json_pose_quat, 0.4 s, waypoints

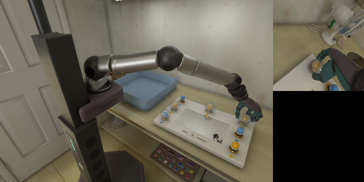R 510 -618 73, 0 0 -100, 35 -94 0, 51, tips 14 13 124, 23 78 126, 6 78 125, -10 43 56, -22 42 51. Base. Camera -302 -609 606, 63 60 -49, 66 -75 -5
{"arm": {"position": [0.510, -0.618, 0.073], "rotation": [0.001, -0.984, -0.178, -0.001], "gripper": 0.051, "thumb": [0.014, 0.013, 0.124], "index": [0.023, 0.078, 0.126], "middle": [0.006, 0.078, 0.125], "ring": [-0.010, 0.043, 0.056], "little": [-0.022, 0.042, 0.051]}, "base": [0.000, 0.000, 0.000]}

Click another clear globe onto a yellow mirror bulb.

{"arm": {"position": [0.510, -0.613, 0.105], "rotation": [0.000, -0.984, -0.180, -0.001], "gripper": 0.070, "thumb": [0.015, 0.004, 0.124], "index": [0.023, 0.089, 0.126], "middle": [0.006, 0.089, 0.125], "ring": [-0.010, 0.041, 0.060], "little": [-0.022, 0.041, 0.054]}}
